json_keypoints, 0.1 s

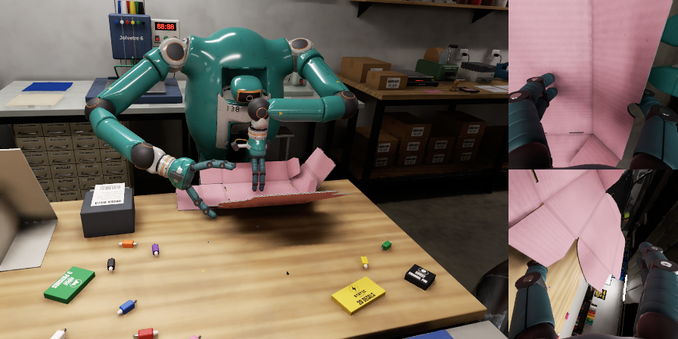R 533 -159 89, 51 82 -26, -7 34 94, 126, tips 0 -75 145, 12 74 146, -12 74 147. L 339 -7 19, -2 0 -100, -100 9 2, 110, tips 0 64 146, 12 -63 146, -12 -62 146. Base. Camera 1390 -321 564, -87 26 -43, 26 96 5
{"right": {"points": [471.8, -257.9, 119.8, 537.4, -183.9, 20.1, 527.7, -134.6, 157.3], "thumb": [0.0, -75.2, 145.4], "index": [11.5, 73.7, 146.5], "middle": [-11.5, 74.1, 146.6]}, "left": {"points": [341.2, -6.9, 139.4, 274.2, -0.9, 20.7, 403.4, -12.4, 18.1], "thumb": [0.0, 64.2, 145.6], "index": [11.5, -62.8, 146.1], "middle": [-11.5, -62.3, 146.2]}, "base": [0.0, 0.0, 0.000]}

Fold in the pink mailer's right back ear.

{"right": {"points": [442.9, -252.9, 121.0, 508.2, -178.9, 21.0, 498.9, -129.6, 158.2], "thumb": [0.0, -74.5, 145.3], "index": [11.5, 74.0, 147.1], "middle": [-11.5, 74.1, 147.1]}, "left": {"points": [346.3, -6.6, 132.0, 273.5, 0.1, 16.2, 404.7, -12.4, 8.3], "thumb": [0.0, 64.2, 145.1], "index": [11.5, -63.5, 146.2], "middle": [-11.5, -67.3, 145.7]}}
